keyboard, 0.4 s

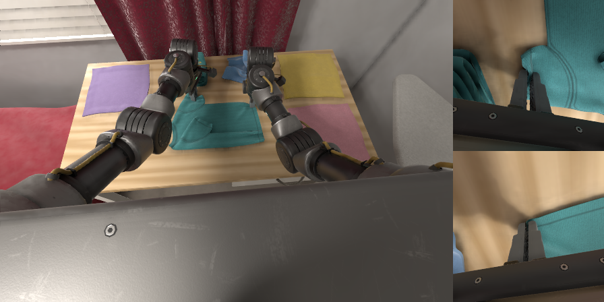R 104 652 497, 1 100 -3, 9 -3 -100, 3. L -132 653 531, 0 100 -3, -30 -3 -95, 6. Base. Camera 1517, 0 91 41, 100 0 0

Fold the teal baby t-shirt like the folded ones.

R> d1 r1 s1 i1 z2 L> a1 r4 s1 i1 q2
